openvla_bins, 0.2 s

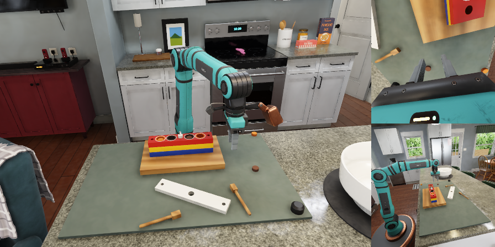R 174 72 882, 5 87 48, -5 -48 87, 40. Base. Camera 610, -5 -88 -48

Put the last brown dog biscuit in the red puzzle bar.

158 144 122 128 128 128 94 128 128 128
